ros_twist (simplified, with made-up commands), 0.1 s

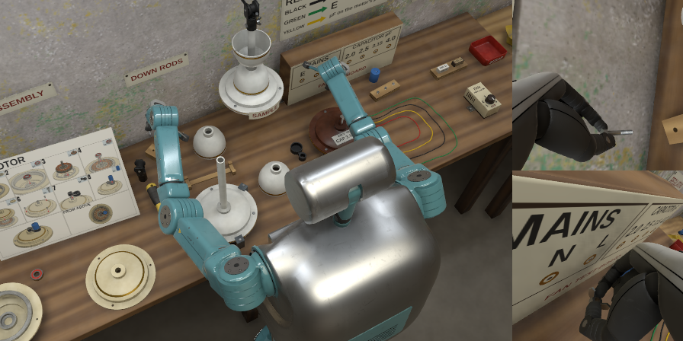R 659 -410 930, 13 5 -99, 38 -92 0, 2, tips 18 34 106, 19 57 108, 6 45 63. L 724 223 1013, 25 43 -87, -86 50 0, 0, tips 16 -37 124, 16 -58 125, 7 -45 63. Base. Camera -373 444 2452, 47 -26 -84, -46 -89 1

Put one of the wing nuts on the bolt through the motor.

right_twist: {linear: {x: 0.000, y: -0.001, z: 0.086}, angular: {x: 0.00, y: 0.00, z: 0.00}}
right_gripper: {position: 0.001}
right_thumb: {thumb_x: 0.000, thumb_y: 0.000, thumb_z: 0.000}
right_index: {index_x: 0.000, index_y: 0.000, index_z: 0.000}
right_middle: {middle_x: 0.000, middle_y: 0.000, middle_z: 0.000}
left_twist: {linear: {x: -0.001, y: 0.000, z: 0.087}, angular: {x: 0.00, y: 0.00, z: 0.00}}
left_gripper: {position: 0.000}
left_thumb: {thumb_x: -0.017, thumb_y: 0.010, thumb_z: 0.000}
left_index: {index_x: 0.000, index_y: 0.000, index_z: 0.000}
left_middle: {middle_x: 0.000, middle_y: 0.000, middle_z: 0.000}
cmd_vel: {linear: {x: 0.000, y: 0.000}, angular: {z: 0.00}}
